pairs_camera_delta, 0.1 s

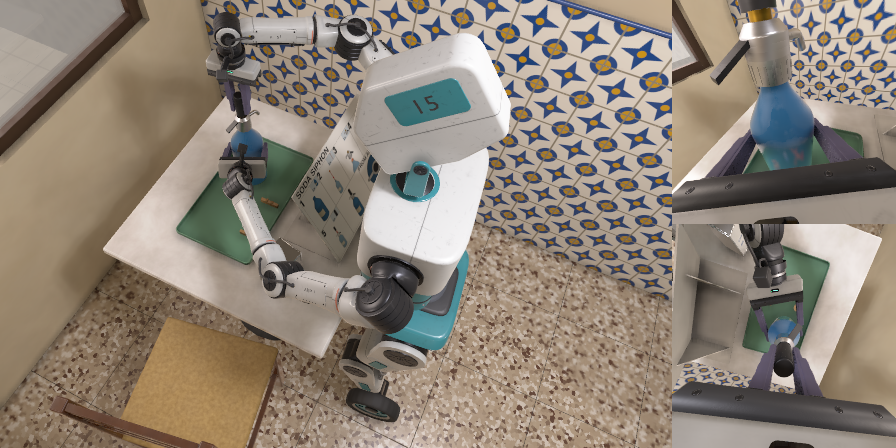R -264 -323 1424, -4 50 86, -96 -27 12, 28. L -270 -236 1581, -4 -53 84, 100 0 4, 96. Base. Camera 1403, 4 -50 -87

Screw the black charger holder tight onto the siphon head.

R: position x=+1 y=+0 z=+0 rotation rx=-0.6 ry=+13.6 rz=+22.8 grip=-28 | L: position x=+0 y=+0 z=+0 rotation rx=+0.0 ry=+0.0 rz=-0.1 grip=-8 | base forward=+0 left=+0 turn_left=+0.0
